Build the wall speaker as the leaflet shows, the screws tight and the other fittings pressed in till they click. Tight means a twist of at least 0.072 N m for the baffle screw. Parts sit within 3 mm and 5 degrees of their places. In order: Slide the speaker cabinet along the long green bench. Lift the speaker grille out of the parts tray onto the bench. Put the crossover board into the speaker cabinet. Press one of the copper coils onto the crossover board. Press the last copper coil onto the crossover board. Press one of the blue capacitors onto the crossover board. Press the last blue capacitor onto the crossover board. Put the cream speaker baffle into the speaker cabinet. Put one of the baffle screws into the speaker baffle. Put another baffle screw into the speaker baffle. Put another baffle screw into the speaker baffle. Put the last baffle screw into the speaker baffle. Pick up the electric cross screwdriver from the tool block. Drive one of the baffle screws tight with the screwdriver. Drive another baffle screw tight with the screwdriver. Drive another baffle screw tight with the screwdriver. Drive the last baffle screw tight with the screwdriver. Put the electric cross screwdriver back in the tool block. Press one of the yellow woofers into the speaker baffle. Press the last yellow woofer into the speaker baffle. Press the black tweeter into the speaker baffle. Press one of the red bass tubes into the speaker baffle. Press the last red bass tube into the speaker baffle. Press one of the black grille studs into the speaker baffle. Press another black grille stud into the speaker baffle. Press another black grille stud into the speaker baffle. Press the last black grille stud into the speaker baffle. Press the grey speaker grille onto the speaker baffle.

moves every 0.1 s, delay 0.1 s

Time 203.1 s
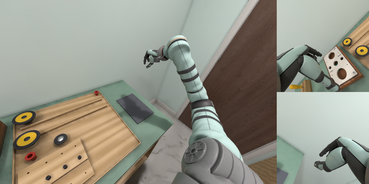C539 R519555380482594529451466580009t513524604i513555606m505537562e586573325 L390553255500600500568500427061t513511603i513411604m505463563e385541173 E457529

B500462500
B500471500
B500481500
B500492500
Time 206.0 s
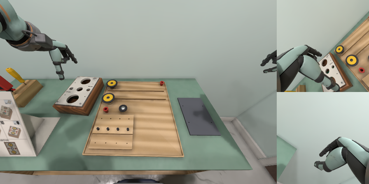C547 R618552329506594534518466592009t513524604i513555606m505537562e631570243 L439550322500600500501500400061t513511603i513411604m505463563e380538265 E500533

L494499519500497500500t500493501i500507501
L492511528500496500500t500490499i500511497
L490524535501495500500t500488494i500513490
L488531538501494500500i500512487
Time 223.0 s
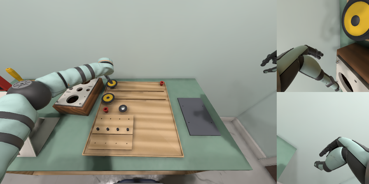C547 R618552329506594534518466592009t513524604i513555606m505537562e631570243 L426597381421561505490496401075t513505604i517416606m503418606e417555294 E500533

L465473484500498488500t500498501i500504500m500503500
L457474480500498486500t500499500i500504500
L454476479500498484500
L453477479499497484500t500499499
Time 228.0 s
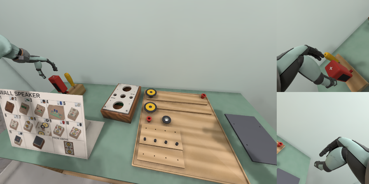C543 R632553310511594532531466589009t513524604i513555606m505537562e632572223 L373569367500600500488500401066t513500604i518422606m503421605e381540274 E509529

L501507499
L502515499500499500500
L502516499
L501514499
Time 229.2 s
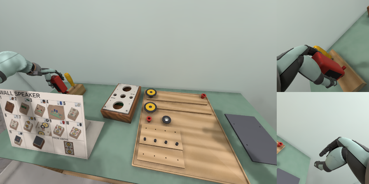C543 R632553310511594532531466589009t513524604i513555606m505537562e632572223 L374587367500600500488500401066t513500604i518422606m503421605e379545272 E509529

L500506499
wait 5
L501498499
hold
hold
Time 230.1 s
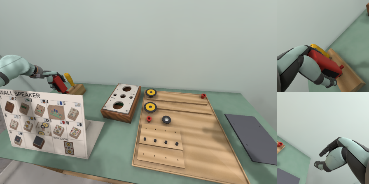C543 R632553310511594532531466589009t513524604i513555606m505537562e632572223 L374589367500600500488500401066t513500604i518422606m503421605e379546272 E509529

hold
L500498498t500493501i500504500m500505500
hold
Lm500505500
L500498499t500496500i500504500m500505500
Lm500505500
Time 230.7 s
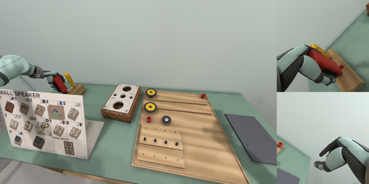C543 R632553310511594532531466589009t513524604i513555606m505537562e632572223 L374589367500600500488500401056t513494605i518425606m503426605e379546271 E509529

Lt500497500i500504500m500505500
Lt500497500i500504500m500505500
Lt500497500i500504500m500505500
Lt500496500i500504500m500505500
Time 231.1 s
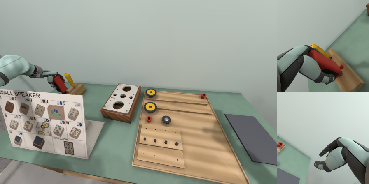C543 R632553310511594532531466589009t513524604i513555606m505537562e632572223 L374589367500600500488500401047t513491605i518430606m503432606e379546271 E509529

Lt500501500i500505500m500505500
Li500505500m500500499
Li500502500
Lt500489499i500505499m500504499
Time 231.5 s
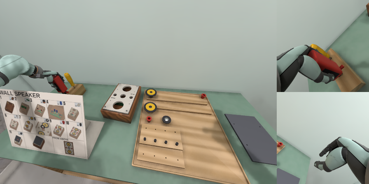C543 R632553310511594532531466589009t513524604i513555606m505537562e632572223 L374589367500600500488500401043t513490605i518435606m503434605e379546271 E509529

Lt501478496i500511498m500508499
Lt502472493i500517496m500511498
Lt502476494m500511497
Lt502474493i499519496m500513497
L500496499
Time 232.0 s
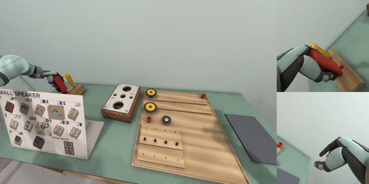C543 R632553310511594532531466589009t513524604i513555606m505537562e632572223 L374589367500600500488500401037t513485604i518436605m503436605e379546271 E509529

L500486498
L500473498
L501459498
L503449497
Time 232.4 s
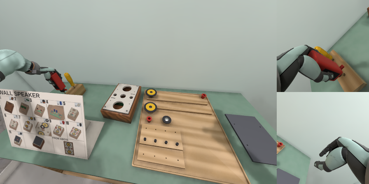C543 R632553309511594532531466589009t513524604i513555606m505537562e632571223 L374582367500600500488500401036t513485605i517437606m503437606e379545271 E509529

L516452492
L530461487
L540471483
L545479481
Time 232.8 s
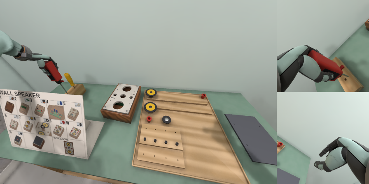C543 R632553310511594532531466589009t513524604i513555606m505537562e632571223 L383564364500600500489500401036t513485605i517437606m503437606e379538270 E509529

L548484480
L549486480500501499500e499490493
L549488479
L549488479
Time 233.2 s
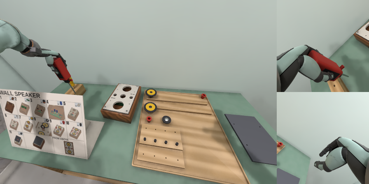C543 R632553310511594532531466589009t513524604i513555606m505537562e632572223 L404558356500600501488501401036t513485605i517437606m503437606e377533265 E509529

L550490480
L550493480
L550496480
L550500480
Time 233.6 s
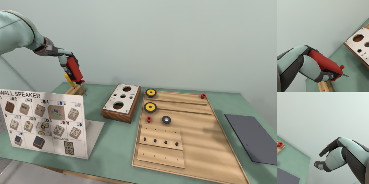C543 R632554310511594532531466589009t513524604i513555606m505537562e632572223 L425555347500600501488501401036t513485605i517437606m503437606e378531266 E509529

L548506480499501500500
L544512481
L530517487500501499500
L516519492
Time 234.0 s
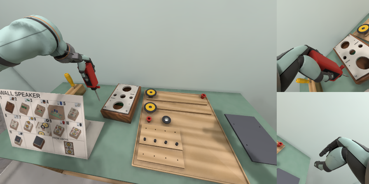C543 R632554310511594532531466589009t513524604i513555606m505537562e632572223 L445559340499600500487500401036t513486605i517437606m503437606e382532273 E509529

L506512496
Lt500473492m501512496
hold
hold
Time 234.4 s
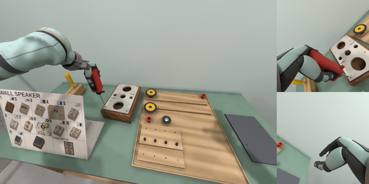C543 R632554310511594532531466589009t513524604i513555606m505537562e632572223 L448564339500600500487500401036t513485605i517437606m503437606e383533274 E509529

L499503499
L499507499
L500504499
L500500499
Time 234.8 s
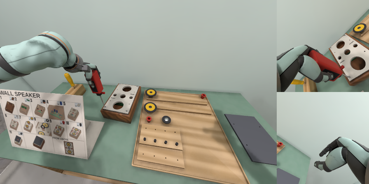C543 R632554310511594532531466589009t513524604i513555606m505537562e632572223 L448567339500600500487500401036t512486604i517437606m503437606e383534274 E509529

hold
hold
L500498498
L501500499
hold
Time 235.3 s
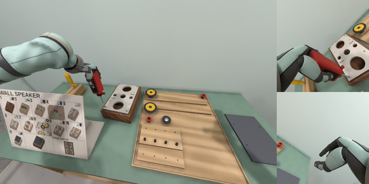C543 R632554310511594532531466589009t513524604i513555606m505537562e632572223 L448567339500600500487500401036t512486604i517437606m503437606e383534274 E509529

L500500499
L499500498
L499500498
L500500499
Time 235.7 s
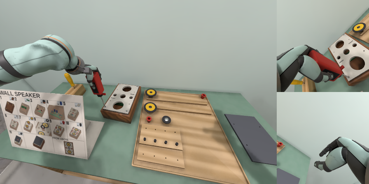C543 R632554310511594532531466589009t513524604i513555606m505537562e632572223 L448569339500600500487500401036t512485604i517437606m503437606e383535275 E509529

L500500499
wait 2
L499501499t503473493
L499502499
L499503499
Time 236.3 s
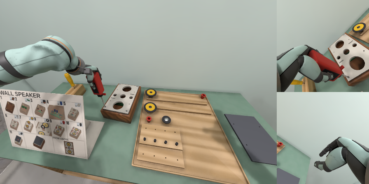C543 R632554310511594532531466589009t513524604i513555606m505537562e632572223 L449569339500600500487501401036t512485604i517437606m503437605e383535275 E509529

hold
hold
L499503500
hold
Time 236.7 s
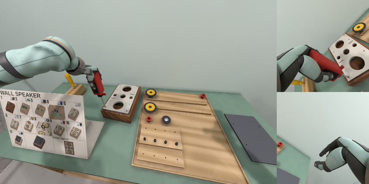C542 R632554310511594532531466589009t513524604i513555606m505537562e632572224 L449569339500600501487501401036t513486604i517437606m503437605e383535275 E509529

hold
L499503499
hold
hold
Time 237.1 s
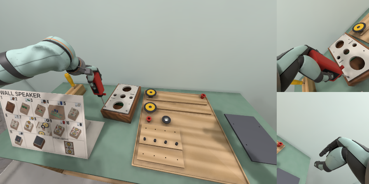C542 R632554310511594532531466589009t513524604i513555606m505537562e632572224 L449569339500600501487501401036t513486604i517437606m503437605e383535275 E509529

hold
hold
L499503499
hold
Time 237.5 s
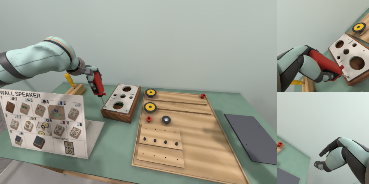C542 R632554310511594532531466589009t513524604i513555606m505537562e632572224 L449569339500600501487501401036t513486604i517437606m503437605e383535275 E509529

hold
hold
hold
hold
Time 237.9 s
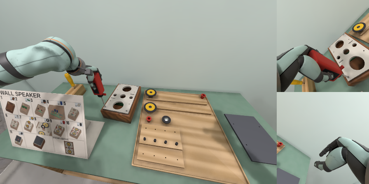C542 R632554310511594532531466589009t513524604i513555606m505537562e632572224 L449569339500600501487501401036t513486604i517437606m503437605e383535275 E509529

L499503500
hold
L499503499
hold
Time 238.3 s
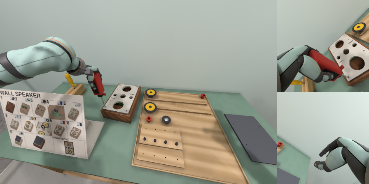C542 R632554310511594532531466589009t513524604i513555606m505537562e632572224 L449569339500600501487501401036t513486604i517437606m503437605e383535275 E509529

hold
hold
hold
hold
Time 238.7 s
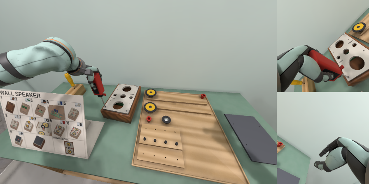C542 R632554310511594532531466589009t513524604i513555606m505537562e632572224 L449570339500600501487501401036t513486604i517437606m503437605e383535275 E509529

L498503499
hold
hold
L499503500
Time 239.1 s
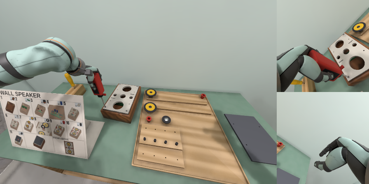C542 R632554310511594532531466589009t513524604i513555606m505537562e632572224 L448570339500600501487501401036t513486605i517437606m503437605e383535275 E509529

hold
hold
L499503499
hold
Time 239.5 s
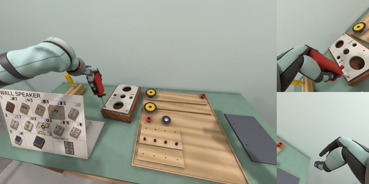C542 R632554310511594532531466589009t513524604i513555606m505537562e632572224 L448570339500600501487501401036t513486605i517437606m503437605e383535275 E509529

hold
hold
hold
L499503499
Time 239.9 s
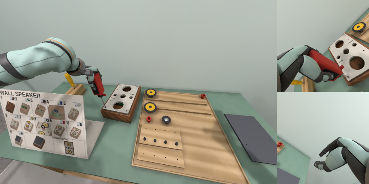C542 R632554310511594532531466589009t513524604i513555606m505537562e632572224 L449570339500600501487501401036t513486605i517437606m503437605e383535275 E509529

hold
hold
L499503500
hold
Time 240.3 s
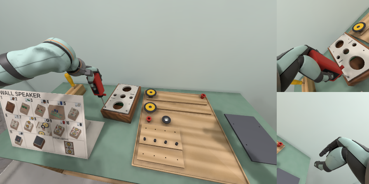C542 R632554310511594532531466589009t513524604i513555606m505537562e632572224 L449570339500600501487501401036t513486605i517437606m503437605e383535275 E509529

hold
L499503499
hold
hold
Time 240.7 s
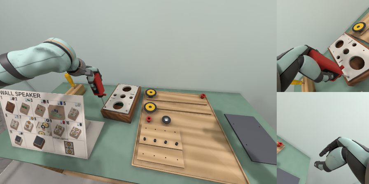C542 R632554310511594532531466589009t513524604i513555606m505537562e632572224 L449570339500600501487501401036t513486605i517437606m503437605e383535275 E509529

hold
hold
hold
L499503499
